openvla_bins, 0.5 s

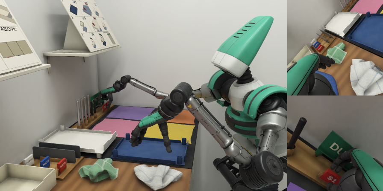R -246 63 1790, -19 94 29, -95 -25 17, 31, tips 15 24 124, 23 70 126, 6 70 126, -10 40 66, -21 39 59. L 32 165 953, 1 97 26, 84 13 -52, 96, tips 15 12 123, 21 -106 124, 4 -106 125, -13 -107 122, -28 -104 102. Base. Camera 556, 0 -97 -25

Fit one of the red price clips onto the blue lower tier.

129 128 128 128 128 128 38 128 134 128 128 118 127 128 119 127 128 128 128 128 128 128 128 128 128 128 128 128 255 128 128 128 128 128 128 128 128 128 128 128 128 128 128 128 128 128 128
